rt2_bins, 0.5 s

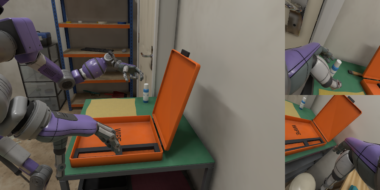R 570 -239 162, 17 5 -98, 69 71 15, 96, tips 15 -12 123, 21 106 124, 4 106 125, -13 107 122. L 553 422 123, 38 -80 -47, -92 -39 -7, 64, tips 15 -8 124, 24 -87 126, 6 -86 125, -10 -40 66. Base. Camera 725 -522 448, -12 91 -40, 99 14 2

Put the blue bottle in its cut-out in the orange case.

0 128 128 128 128 128 128 0 128 128 128 128 128 128 128 128 128 128 128 128 159 141 87 71 116 148 84 128 128 128 128 128 128 128 128 128 128 128 128 128 128 128
